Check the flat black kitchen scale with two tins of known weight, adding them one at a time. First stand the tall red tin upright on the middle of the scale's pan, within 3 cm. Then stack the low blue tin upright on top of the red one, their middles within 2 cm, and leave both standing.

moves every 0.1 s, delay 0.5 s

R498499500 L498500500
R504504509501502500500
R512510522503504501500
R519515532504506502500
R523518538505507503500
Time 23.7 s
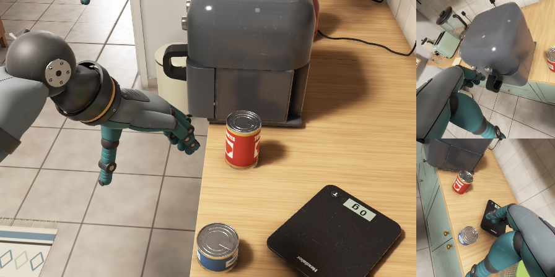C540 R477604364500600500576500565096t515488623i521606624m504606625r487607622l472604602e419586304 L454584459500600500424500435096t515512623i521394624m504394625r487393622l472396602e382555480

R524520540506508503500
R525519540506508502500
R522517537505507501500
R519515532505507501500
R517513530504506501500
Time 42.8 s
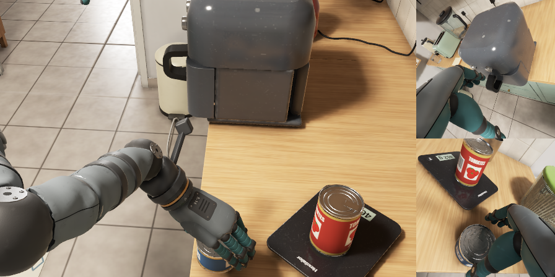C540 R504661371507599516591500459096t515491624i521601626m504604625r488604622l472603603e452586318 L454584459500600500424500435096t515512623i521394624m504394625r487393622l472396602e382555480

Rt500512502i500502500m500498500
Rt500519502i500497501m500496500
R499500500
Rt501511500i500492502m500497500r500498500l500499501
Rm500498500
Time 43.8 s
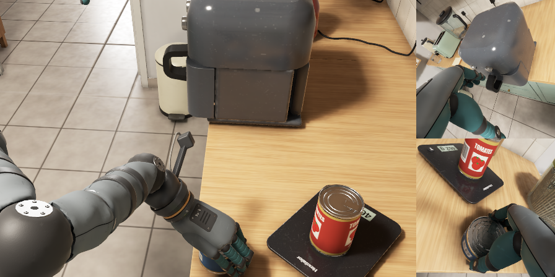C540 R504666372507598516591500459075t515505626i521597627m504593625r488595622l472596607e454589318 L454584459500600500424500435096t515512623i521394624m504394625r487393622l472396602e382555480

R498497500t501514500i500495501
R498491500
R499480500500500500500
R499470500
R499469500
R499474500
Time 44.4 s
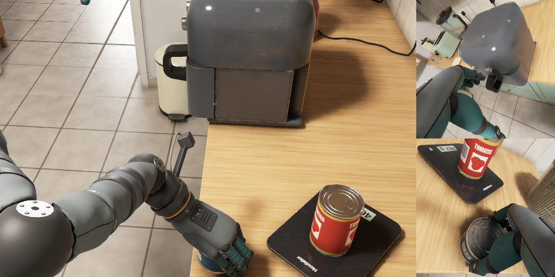C540 R504666372507599516591500459075t515503625i521596627m504592625r488594622l472595607e454589318 L454584459500600500424500435096t515512623i521394624m504394625r487393622l472396602e381555480

R499483500
hold
hold
hold
R500497500
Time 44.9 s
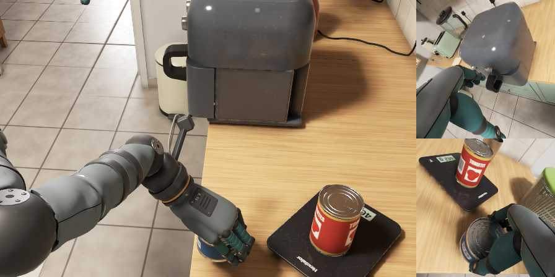C540 R504654372507599516591500459075t514504625i521596627m504592625r488594622l472595607e450583317 L454584459500600500424500435096t515512623i521394624m504394625r487393622l472396602e381555480

R508487501
R518476502
R525469503500499500500
R528466504t503514500
R525470504
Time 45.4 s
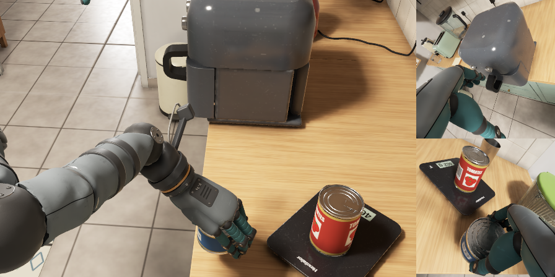C540 R504652372507599516591500459075t514504625i521596627m504592625r488594622l472595607e449582317 L454584459500600500424500435096t515512623i521394624m504394625r487393622l472396602e381555480

R521476503500499499500e519538508
R520478501e523552516
R523479501e527556527
R525482502
R528484504
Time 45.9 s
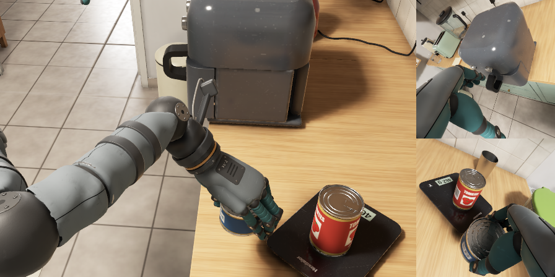C540 R518636373506599516592501460075t516504625i521596627m504592625r488594622l472595607e455589319 L454584459500600500424500435096t515512623i521394624m504394625r487393622l472396602e381555480

R535489506t500514500
R541495506
R543500505499499499500
R539503504
R527508502
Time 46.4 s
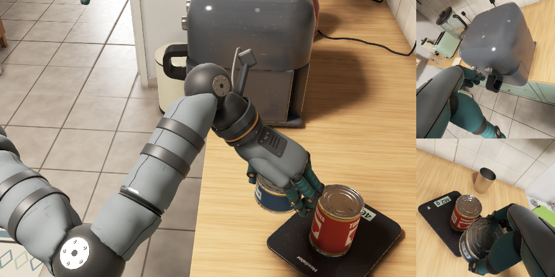C540 R531626374506598516592501461075t516504625i521596627m504592625r488594622l472595607e468612332 L454584459500600500424500435096t515512623i521394624m504394625r487393622l472396602e381555480

R515512501500500498500
R506514499
R500514499
R498510500
R498507500t501509501i499497501
